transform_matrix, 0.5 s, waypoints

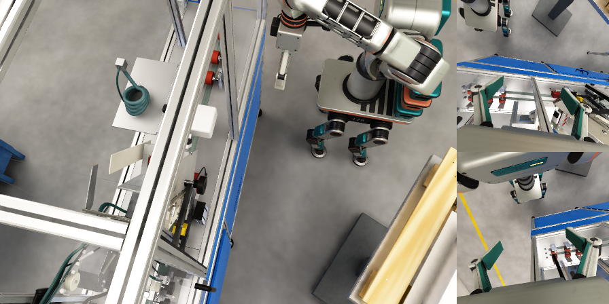R 343 7 1403, 0 0 -100, 0 100 0, 144. L 420 492 1367, 1 11 -99, 3 99 11, 133. Camera 400 1112 2294, 12 -34 -93, -97 -22 -5
right matrix: -1.000 0.003 0.000 0.343 0.003 1.000 0.003 0.007 0.000 0.003 -1.000 1.403; gripper: 0.144
left matrix: -0.999 0.034 0.011 0.420 0.035 0.994 0.107 0.492 -0.007 0.107 -0.994 1.367; gripper: 0.133

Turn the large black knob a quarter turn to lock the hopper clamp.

left matrix: -0.977 0.163 0.141 0.437 0.209 0.870 0.446 0.596 -0.050 0.465 -0.884 1.291; gripper: 0.125
